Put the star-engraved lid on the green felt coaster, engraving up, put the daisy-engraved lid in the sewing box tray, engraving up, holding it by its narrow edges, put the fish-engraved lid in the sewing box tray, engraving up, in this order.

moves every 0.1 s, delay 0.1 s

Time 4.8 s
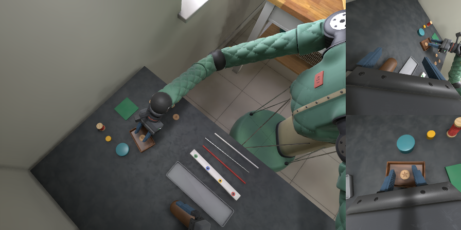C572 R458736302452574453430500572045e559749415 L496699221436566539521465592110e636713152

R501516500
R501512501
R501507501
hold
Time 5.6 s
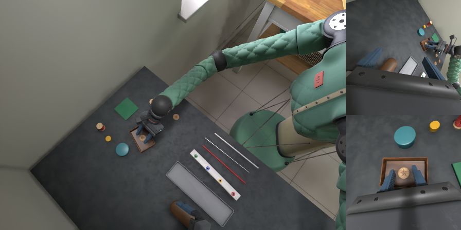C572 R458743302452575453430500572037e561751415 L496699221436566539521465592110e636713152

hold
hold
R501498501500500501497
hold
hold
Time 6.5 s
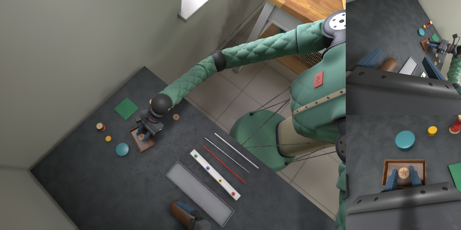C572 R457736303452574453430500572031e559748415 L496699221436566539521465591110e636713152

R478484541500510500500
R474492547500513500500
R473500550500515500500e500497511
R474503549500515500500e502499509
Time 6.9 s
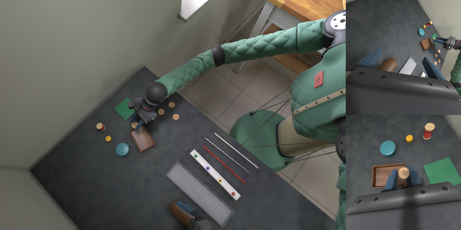C572 R449731318446574460440500580031e558745421 L496699221436566539521465592110e636713152

R475507546500513500500e502500509
R478510541500510500500e502500508
R485511529500507501500
R492508517500504501500
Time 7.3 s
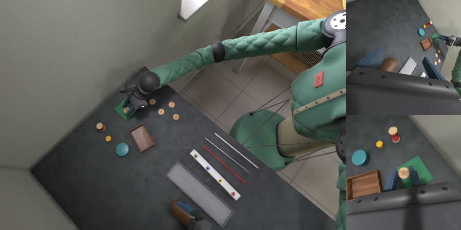C572 R437735338440575471457500590031e560746427 L496699221436566539521465592110e637714152

R498505507
hold
hold
hold
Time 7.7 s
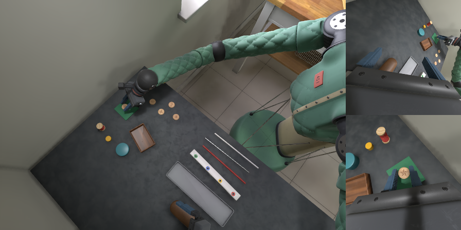C572 R435738341439574473459500591031e560746428 L496699221436566539521465591110e637714152

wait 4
R502501500
R502505499
R502508500
R501507501
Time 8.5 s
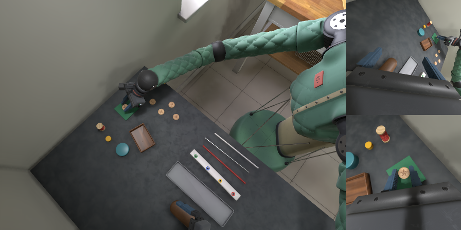C572 R435740340439574473459500591031e561747428 L496699221436566539521465592110e637714152

R501504501
R501502501
hold
R501499501500500500507
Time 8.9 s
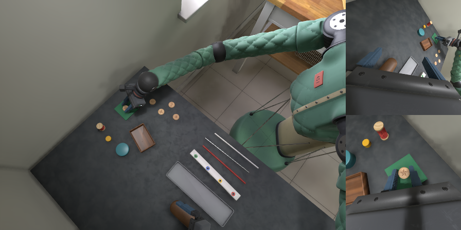C572 R435742340439574473459500591031e561748428 L496699221436566539521465592110e637714152

hold
hold
hold
hold
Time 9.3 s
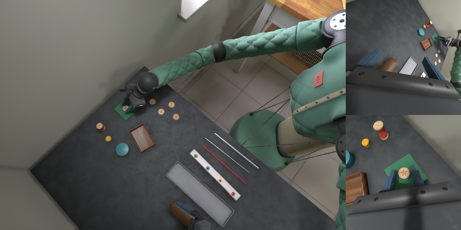C572 R435742340439574473459500591038e561748428 L496699221436566539521465592110e637714152

hold
R501492501
R503485500500500500507
R512479499
R524477496
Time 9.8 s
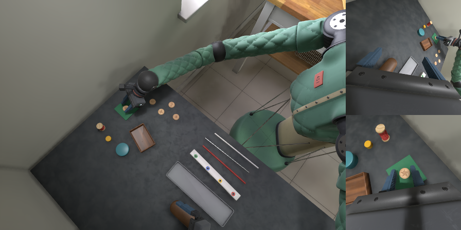C572 R437737340439574473459500591045e561747429 L496699221436566539521465592110e637714152

R538480494
R548485491500499499500e509512504
R552490490500498499500e511515503
R555493489500498499500e512515503
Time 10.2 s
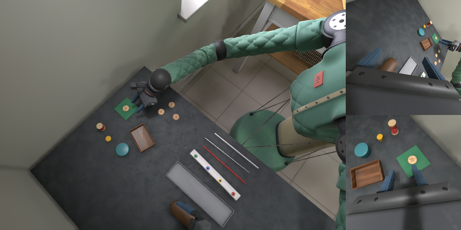C572 R455731337439575472458500591045e565751432 L497699221436566539521465591110e637714152

R555496490500498499500e512515504
R555499489500498498500e512515502
R555501489e512516501
R553503490500499499500e513515501
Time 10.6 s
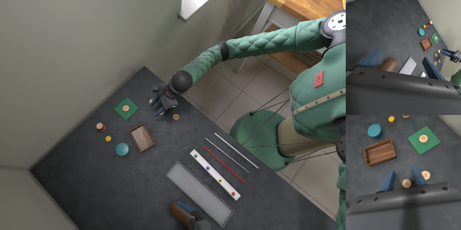C572 R478730332441575471456500590045e570758435 L496699221436566539521465591110e636714152

R549508491501499499500e514516501
R545511492
R531511494500499499500
R518510496
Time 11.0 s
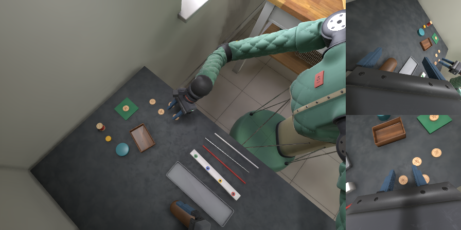C572 R496734329442576471455500589045e576764437 L497699221436566539521465591110e636714152

R508505499
hold
hold
hold
R501503501
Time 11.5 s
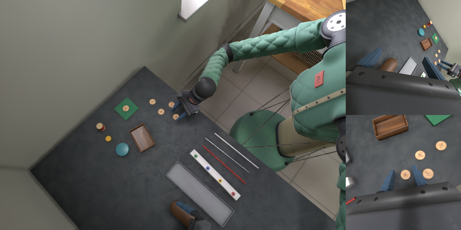C572 R498736329442576471455500589045e578765437 L496699221436566539521465592110e636713152

R501508501
R501514501
R501516501
R501513501
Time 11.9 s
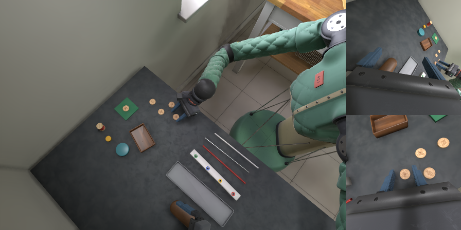C572 R498742329442576471455500589045e580767438 L496699221436566539521465592110e636714152

R501507501
hold
hold
R501498500500500500483
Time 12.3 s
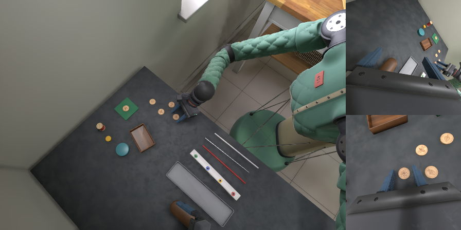C572 R498744329442576471455500589045e581768439 L496699221436566539521465592110e636713152

hold
hold
R501499501
hold
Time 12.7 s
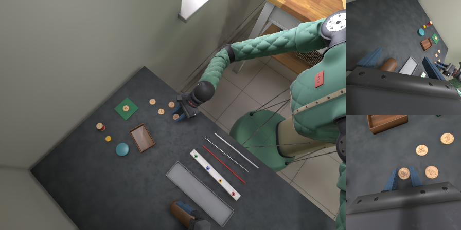C572 R498744329442576471455500589031e581768439 L496699221436566539521465592110e636713152

hold
R501492501
R500485500
R492479494500499500500
R483478486500498500500
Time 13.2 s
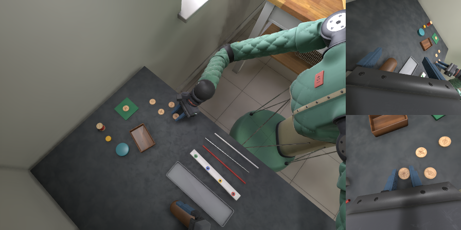C572 R496739328442576471454500589031e578766437 L497699221436566539521465592110e636713152

R472479477500497500500e475484471
R463483471500497500500
R460488468500496500500
R459491468499496501500
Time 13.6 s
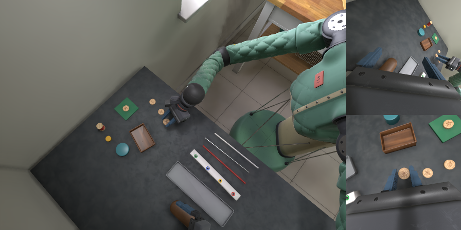C572 R482733316445577468450500587031e567757425 L496699221436566539521465591110e636713152

R459494468499495501500
R459498468500496501500
R462502470500497501500e484484465
R467505473499497501500
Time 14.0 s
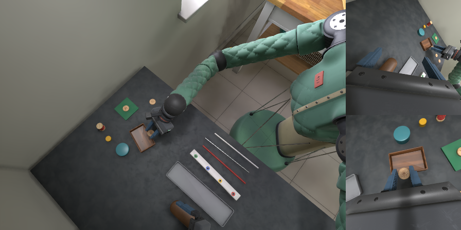C572 R464733302446577465445500584031e559749412 L496699221436566539521465592110e636713152

R478507483
R487506491
R495504497
hold
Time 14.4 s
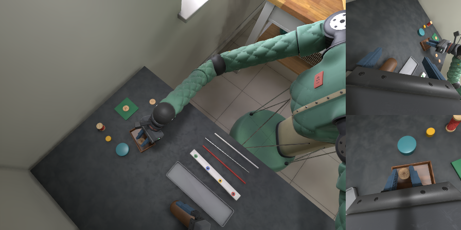C572 R457736296447576463444500583031e558747406 L496699221436566539521465592110e636713152

hold
hold
R501503501
R501507501
R501512501
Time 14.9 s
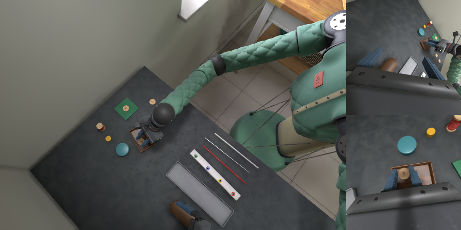C572 R457737296447576464444500583031e558748407 L496699221436566539521465591110e636713152

R501513501500499500500
R501510501
R501505501
R501502500
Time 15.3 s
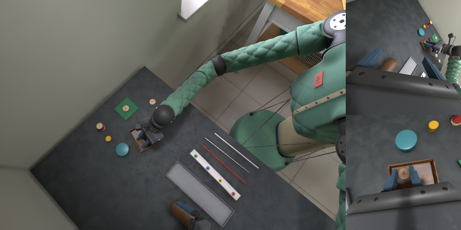C572 R457742296447576463443500582031e559750407 L496699221436566539521465592110e636713152

R501500500500500500510
R502499501500500500507
hold
R501499501
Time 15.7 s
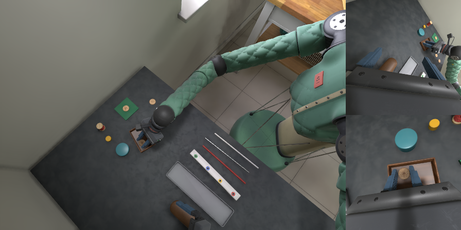C572 R457743296447576463443500582041e560750407 L496699221436566539521465591110e636713152

hold
hold
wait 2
R501485501
R502473502500500500507
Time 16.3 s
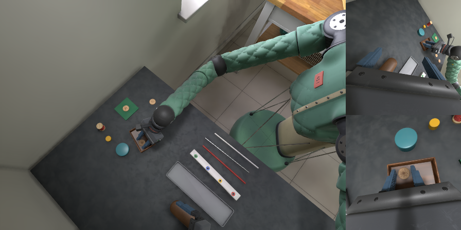C572 R457743296447576463443500582038e559750407 L496699221436566539521465592110e636713152

R509471511500501500500e496493500
R517476521500502500500
R523482532500502500500
R527487539500503500500
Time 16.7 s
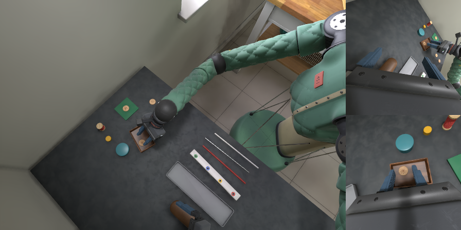C572 R462732302446576464445500583045e559749413 L496699221436566540521465591110e636713152

R530493542500504500500
R532496543500504500500e517516531
R531498541500503500500
R532501543500504499500
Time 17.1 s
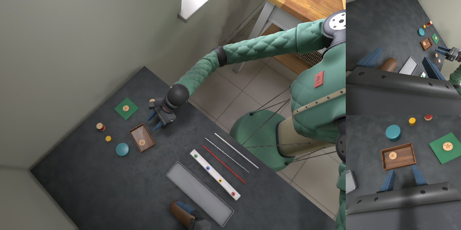C572 R474730320444576467449500586045e566755428 L497699221436566539521465592110e636714152

R531503542500504499500
R530506541500503500500
R528509538500503500500e524515529
R525512533e524514524
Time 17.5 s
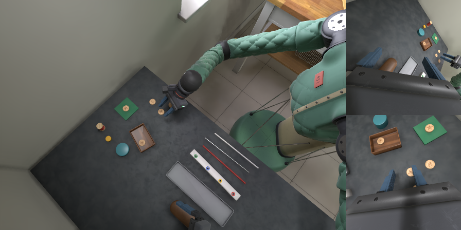C572 R486732337442576470453500588045e576761443 L496699221436566540521465591110e636714152

R517511522
R509508512500501500500
R504505506
hold
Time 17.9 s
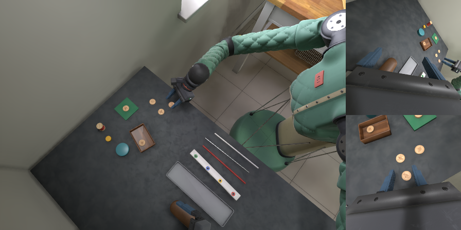C572 R492736345442576471455500589045e582764449 L496699221436566539521465591110e636714152

hold
hold
R502503501
R502508501
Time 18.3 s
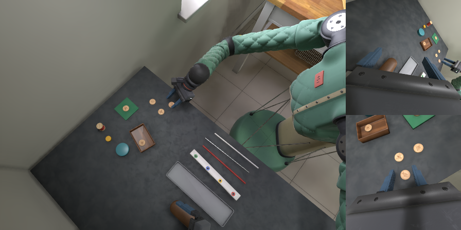C572 R492737345442576471455500589045e582764449 L496699221436566539521465591110e636714152

R501514501
R501516501
R501512501
R501506501
